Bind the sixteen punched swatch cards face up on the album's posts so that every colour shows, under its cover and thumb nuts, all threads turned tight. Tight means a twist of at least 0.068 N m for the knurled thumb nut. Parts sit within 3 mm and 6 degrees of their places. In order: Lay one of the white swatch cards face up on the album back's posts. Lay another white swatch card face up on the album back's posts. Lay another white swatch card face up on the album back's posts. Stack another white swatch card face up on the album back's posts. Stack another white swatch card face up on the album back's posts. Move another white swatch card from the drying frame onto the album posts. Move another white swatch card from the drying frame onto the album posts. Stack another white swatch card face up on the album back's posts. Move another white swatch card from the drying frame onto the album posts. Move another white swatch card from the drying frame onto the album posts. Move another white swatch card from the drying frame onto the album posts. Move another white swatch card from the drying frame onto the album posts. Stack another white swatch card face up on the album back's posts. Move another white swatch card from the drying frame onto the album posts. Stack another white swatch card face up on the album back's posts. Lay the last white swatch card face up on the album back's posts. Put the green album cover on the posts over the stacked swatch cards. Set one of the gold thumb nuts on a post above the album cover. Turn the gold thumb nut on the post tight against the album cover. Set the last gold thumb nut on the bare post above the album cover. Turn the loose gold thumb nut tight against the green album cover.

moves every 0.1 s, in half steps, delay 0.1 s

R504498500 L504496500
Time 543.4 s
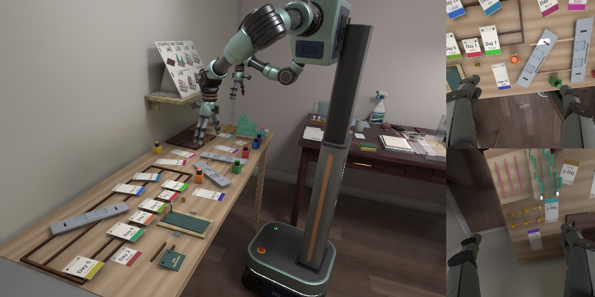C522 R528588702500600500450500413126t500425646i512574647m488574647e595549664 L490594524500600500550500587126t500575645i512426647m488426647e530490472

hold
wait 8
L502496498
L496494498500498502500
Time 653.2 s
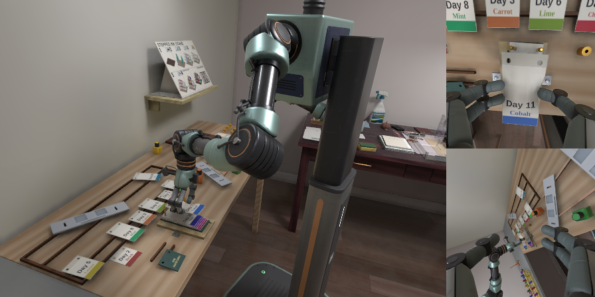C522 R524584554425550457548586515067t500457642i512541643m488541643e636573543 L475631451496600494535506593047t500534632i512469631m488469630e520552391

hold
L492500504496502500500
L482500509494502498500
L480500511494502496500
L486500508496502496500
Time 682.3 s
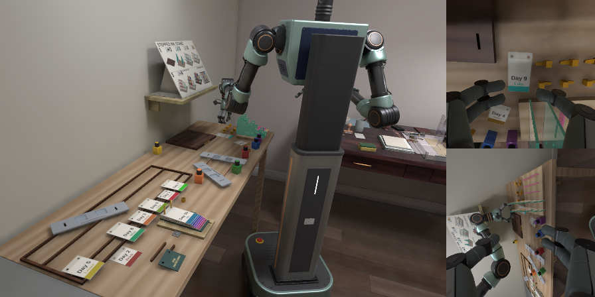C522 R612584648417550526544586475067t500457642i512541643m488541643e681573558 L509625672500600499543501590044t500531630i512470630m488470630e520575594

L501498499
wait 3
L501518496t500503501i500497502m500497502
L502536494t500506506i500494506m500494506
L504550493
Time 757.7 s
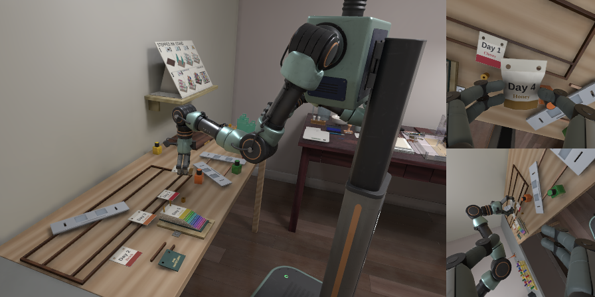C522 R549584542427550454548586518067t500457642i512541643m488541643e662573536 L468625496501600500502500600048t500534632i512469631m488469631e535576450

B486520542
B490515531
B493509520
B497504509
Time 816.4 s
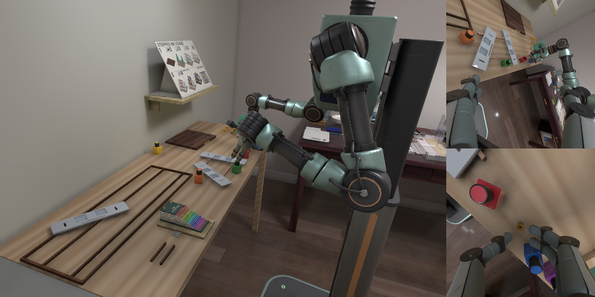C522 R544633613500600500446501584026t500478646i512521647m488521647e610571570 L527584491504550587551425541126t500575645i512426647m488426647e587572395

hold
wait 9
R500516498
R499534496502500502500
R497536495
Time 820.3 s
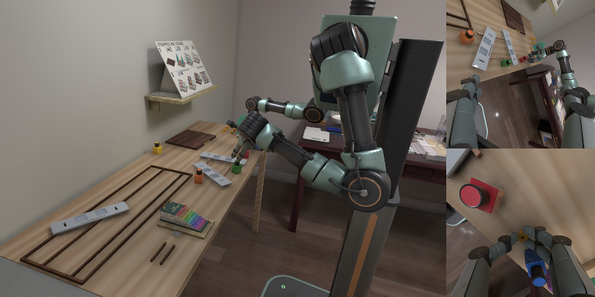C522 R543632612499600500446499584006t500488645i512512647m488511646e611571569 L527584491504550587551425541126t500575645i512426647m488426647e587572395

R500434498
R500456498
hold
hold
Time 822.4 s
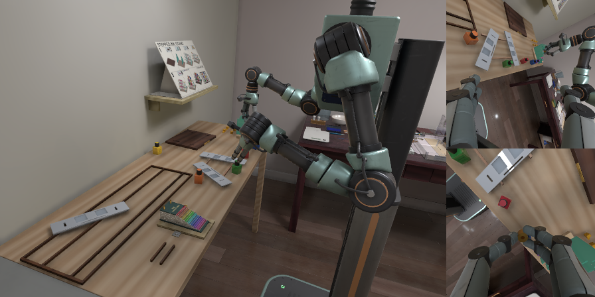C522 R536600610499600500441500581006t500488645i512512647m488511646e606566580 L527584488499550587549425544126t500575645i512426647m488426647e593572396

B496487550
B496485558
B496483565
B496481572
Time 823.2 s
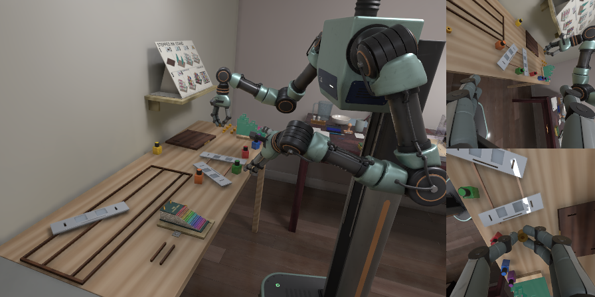C522 R497600585499600500415500552006t500488645i512512647m488511646e573566583 L535584468466550580528425559126t500575645i512426647m488426647e631572408

B495478587
B495478584
B495479582
B495479581
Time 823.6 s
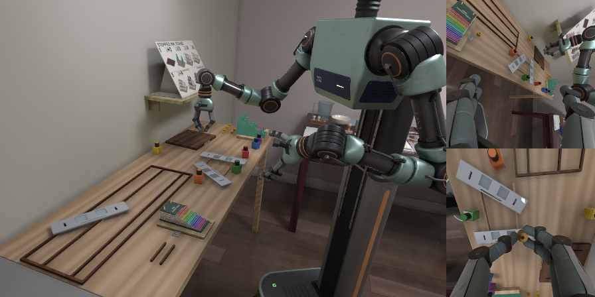C522 R479600561500600500405500530006t500488645i512512647m488511646e553566579 L543584458447550569513425564126t500575645i512426647m488426647e652572423

B495480577
B495481571
B495483565
B496486557
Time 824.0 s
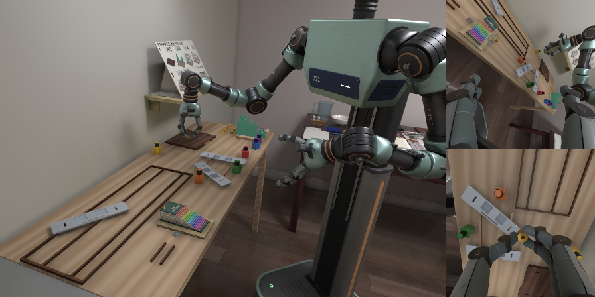C522 R468600539500600500400500509006t500488645i512512647m488511646e537566571 L553584451434550556499425566126t500575645i512426647m488426647e666572439

B497488549
B498489542
B498491532
B498494523
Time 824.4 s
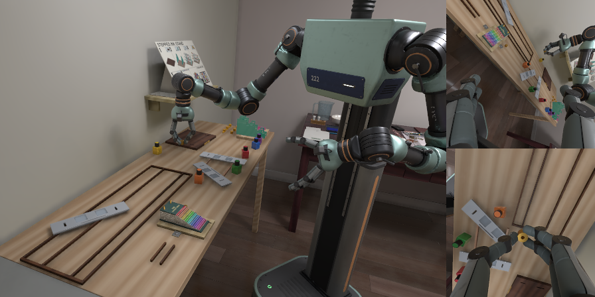C522 R463600524500600500400500497006t500488645i512512647m488511646e528566565 L559584447428550548491425565126t500575645i512426647m488426647e672572450

B499497512
hold
hold
hold
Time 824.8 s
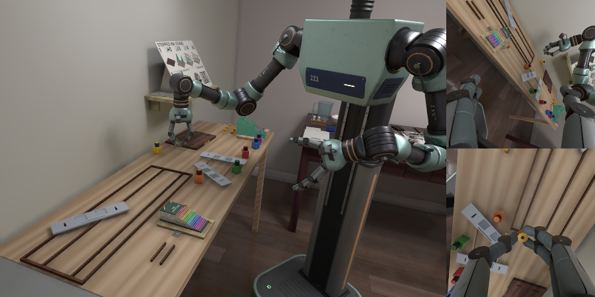C522 R463600521500600500400500495006t500488645i512512647m488511646e526566564 L560584447427550546490425565126t500575645i512426647m488426647e673572452

Rt500506498i500493497
hold
hold
R503500501 L503502501
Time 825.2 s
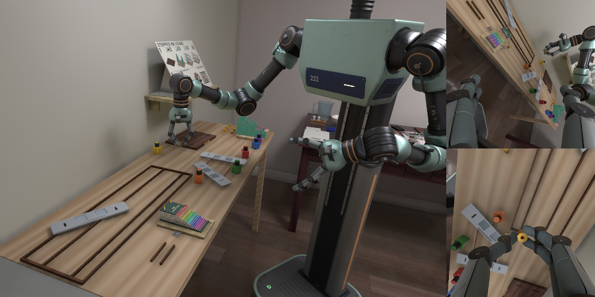C522 R463600521500600500400500495006t500488645i512511646m488511646e526566564 L560584447427550546490425565126t500575645i512426647m488426647e673572452

R502510499t500508497m500495498e499514498 L502512499e500514500
R502526499e499530498 L502528499e499530498
R502542499i500493497m500494498e499542498 L502542499e500542500
R503550501e504544499 L503550501e500542504
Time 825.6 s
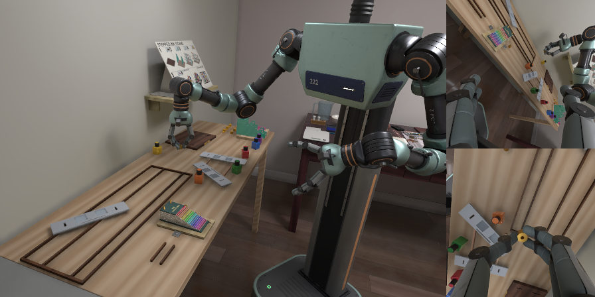C522 R463606521500600500400500495006t500488645i512511646m488511646e526571564 L560589447427550546490425565126t500575645i512426647m488426647e673577452

R503550501i500492497e504544499 L503550501e500542506
R503544501e502544499 L503546501e499544503
R503538501t500509497e497544499 L503540501e499544498
R502540499t500509496e499542498 L503540501e499544498
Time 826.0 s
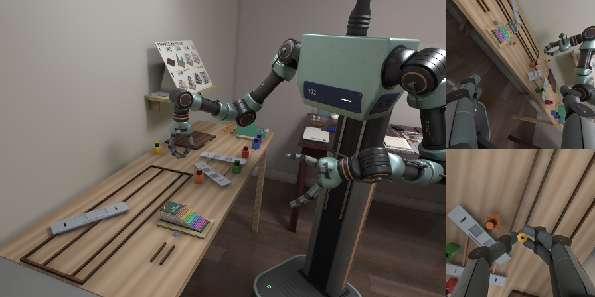C522 R463616521500600500400500495006t500488646i512511646m488510646e527580564 L560599447427550546490425565126t500575645i512426647m488426647e673586453

R502540499e499544498 L502540499e499544498
R502540499m500493497e499544498 L502542499e499544498
R503534501e498542501 L502536499e499544496
R503524501t500509496e496536501 L503526501e500542494
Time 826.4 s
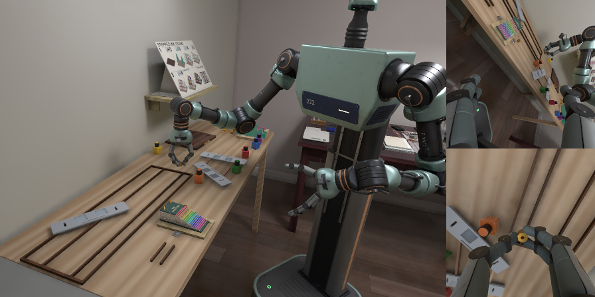C522 R463625521500600500400500495005t500489645i512511646m488510646e527589563 L560608447427550546490425565126t500575645i512426647m488426647e673595453

Ri500491497
hold
hold
hold
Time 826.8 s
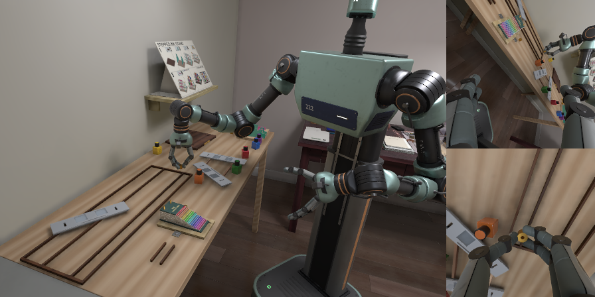C522 R463626521500600500400499495005t500489645i512511646m488510646e526591564 L560609447427550546490425565126t500575645i512426647m488426647e673598452

hold
R502500499500456500500
R502500499500412500500
R501498502501390502500
R501498502501392502500
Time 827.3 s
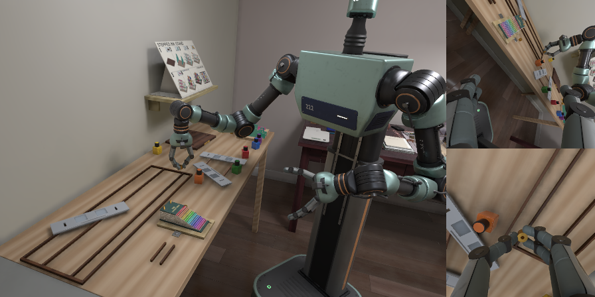C522 R463626521500600499410500457005t500489645i512511646m488510646e526591564 L560609447427550546490425565126t500575645i512426647m488426647e673598452

R503498501501390502500
R502498499500390500500
R502498499500388500500
R502498499500390500500
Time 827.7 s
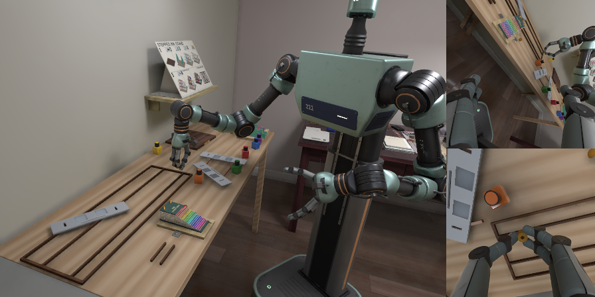C522 R463626521500600499466499406005t500489645i512511646m488510646e526591564 L560609447427550546490425565126t500575645i512426647m488426647e673598452

R503498501501388502500
R503498501501390502500
R503498501501388502500
R500498496501394502500
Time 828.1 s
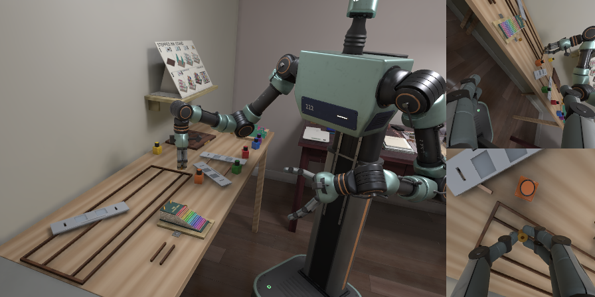C522 R463626521499600499543500410005t500489645i512511646m488510646e526591564 L560609447427550546490425565126t500575645i512426647m488426647e673598452

R500496474500416500500
R498494447502440499500
R499494421502456499500
R498496404501458502500
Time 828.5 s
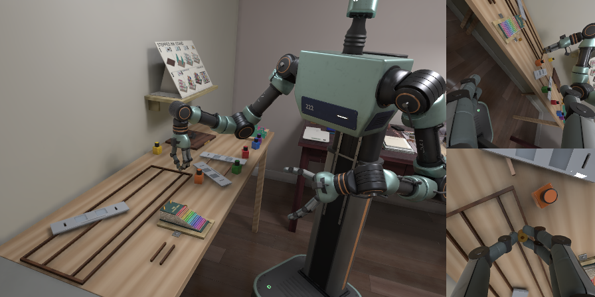C522 R462626514500600500584500446005t500489645i512511646m488510646e526593552 L560609447427550546490425565126t500575645i512426647m488426647e673598452

R498496397501460502500
R497496396500460500500
R497496400500460500500
R498496397500458500500
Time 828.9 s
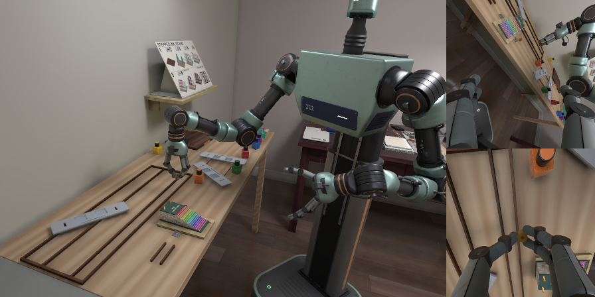C522 R461625493500600500596500472005t500489645i512511647m488510646e526591531 L560609447427550546490425565126t500575645i512426647m488426647e673598452

R498496397501458502500
R496496398499460503500
R496496398498460501500
R496496398500460500500
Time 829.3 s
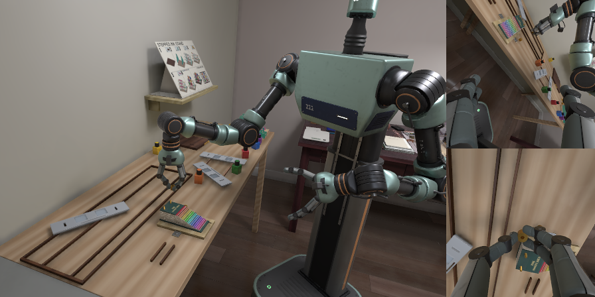C522 R460625472500600500600500502005t500489645i512511647m488510646e524582513 L560609447427550546490425565126t500575645i512426647m488426647e673598452

R498496408500460500500
R497496417498460501500
R498496434498460501500
R499496453498464501500
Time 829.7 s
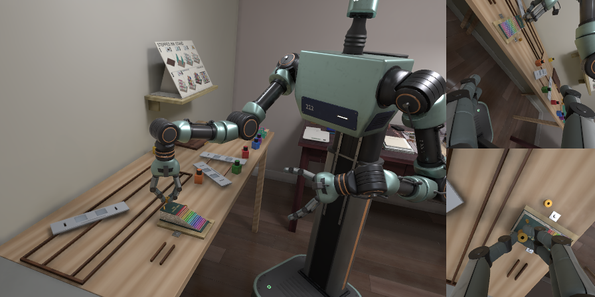C522 R460625453500600500595499530005t500489645i512511647m488510646e521569502 L560609447427550546490425565126t500575645i512426647m488426647e673598452

R502498478498478501500
hold
hold
R501498504500500500500
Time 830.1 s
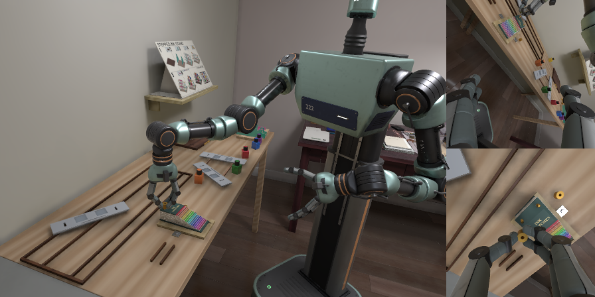C522 R459625448500600500590500543005t500489645i512511647m488510646e520566500 L560609447427550546490425565126t500575645i512426647m488426647e673598452

R501498502
hold
hold
hold
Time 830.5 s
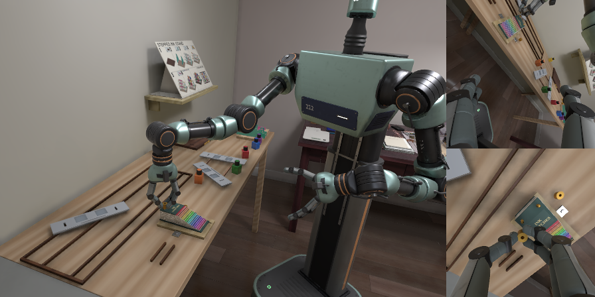C522 R459625448500600500590500543005t500489645i512511647m488510646e520566500 L560609447427550546490425565126t500575645i512426647m488426647e673598452

hold
hold
R501496504
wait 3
R498502512500496500500
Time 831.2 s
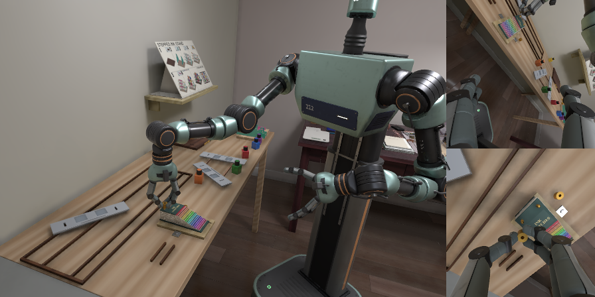C522 R459625448500600500590500543005t500489645i512511647m488510646e520566500 L560609447427550546490425565126t500575645i512426647m488426647e673598452

R495506521500492500500
R494506524500492500500
R495504519500492500500
R498504512
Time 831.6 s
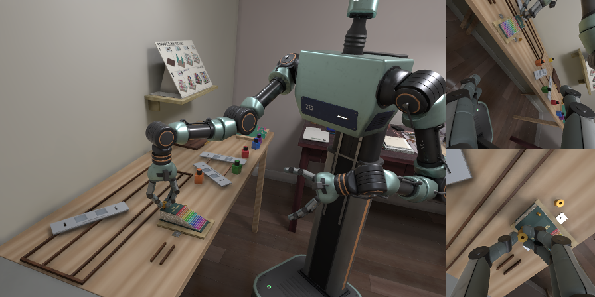C522 R458626452500600500588500548005t500489645i512511647m488510646e520568502 L560609447427550546490425565126t500575645i512426647m488426647e673598452

R501506504
hold
R501500502
R501498502
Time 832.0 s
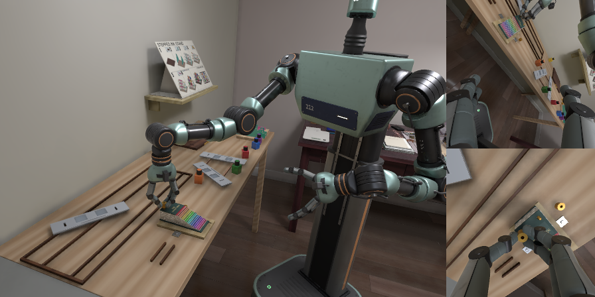C522 R458627452500600500587500548005t500489645i512511647m488510646e520568502 L560609447427550546490425565126t500575645i512426647m488426647e673598452

hold
R503498501
R504500500
R503502503
R501502504
R501504504
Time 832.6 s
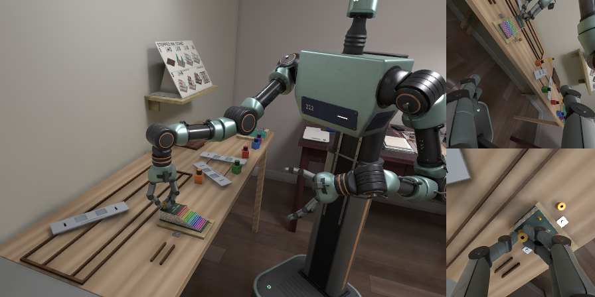C522 R458628452500600500587500548005t500489645i512511647m488510646e520569503 L560609447427550546490425565126t500575645i512426647m488426647e673598452

R501508502
hold
hold
hold
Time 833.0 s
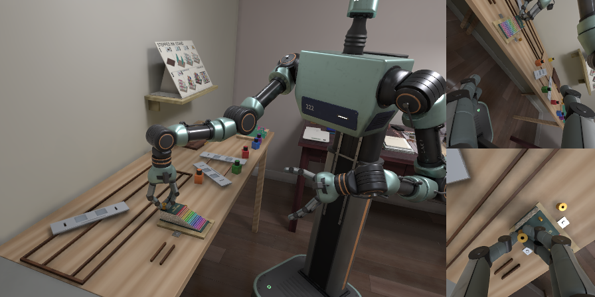C522 R458629452500600500587500548005t500489645i512511646m488510646e519568502 L560609447427550546490425565126t500575645i512426647m488426647e673598452

R501502502500514500500 L482504498493512509500
R501502504500530500500 L462508498486524519500
R501502504500538500500 L445512496483530522500
R501502504500538500500 L435516498483530522500
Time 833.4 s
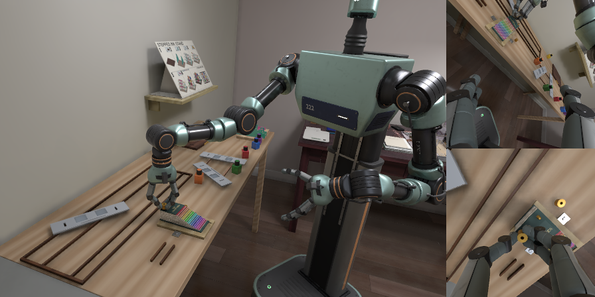C522 R458629452500600500594500534005t500488645i512511646m488510646e519568503 L553611446428546552506430571126t500575645i512426647m488426647e663602453

R501502504500538500500 L428518498484530524500
R501502504500542500500 L424518498484528524500
R501502504500566500500 L423516496484528526500
R502502506500594500500 L424516498484528526500
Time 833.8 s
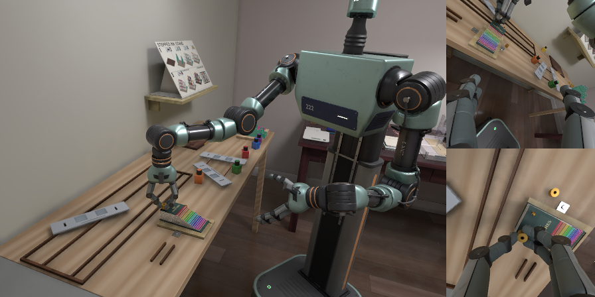C522 R458629453500600500600500491005t500488645i512511646m488510646e520569503 L536615446434540563537443574126t500575645i512426647m488426647e642607453

R502502506500610500500 L425516495485526527500
R502502506500610500500 L428518496487524527500
R502502506500610500500 L428518496486524529500
R504502505500614500500 L423518496486524529500
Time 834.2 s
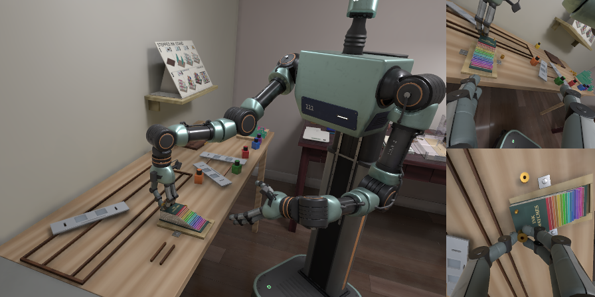C522 R458629453500600500572500431005t500488645i512511646m488510646e520569503 L522619445438534571557457570126t500575645i512426647m488426647e624606448

R504502505500614500500 L423518496487524531500
R504502505500612500500 L426520497487522531500
R506502504500612500500 L432530497488522530500
R506502504500614500500 L438538497489522532500
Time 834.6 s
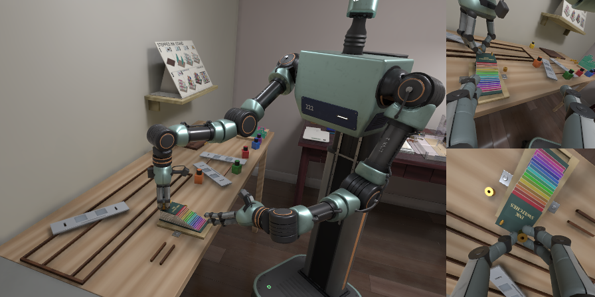C522 R458629453500600500502500400005t500488645i512511646m488510646e521571503 L507623445444527578576478562126t500575645i512426647m488426647e607601440

R505502502500612500500 L455546496489520532500
R505502502499608498500 L473548498488518530500
R505502502499608498500 L489542500491512521500
R505502502500610500500 L496532501496506510500
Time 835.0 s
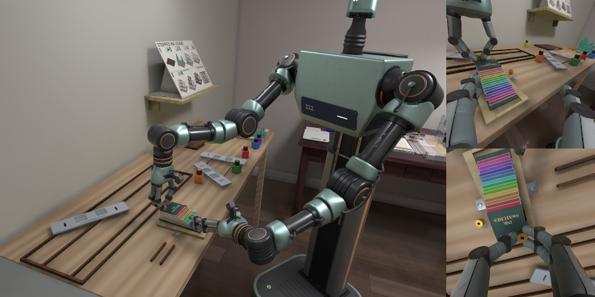C522 R459629453500600499424500434005t500488645i512511646m488510646e521571504 L500633444450521584586499551126t500575645i512426647m488426647e595593431

R505500502502612499500 L502526506
R507502502502614499500 L504520509
R504502500500612500500 L504514511
R504502500500612500500 L506510509
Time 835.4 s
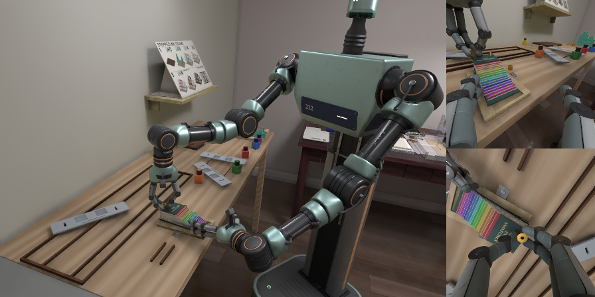C522 R459629453500600500400500499005t500488645i512511646m488510646e521571503 L500637445450521584586500551126t500575645i512426647m488426647e593591431

R504502499500610500500 L505506507
R502502499500610500500
R502502499500612500500
R502502499500612500500
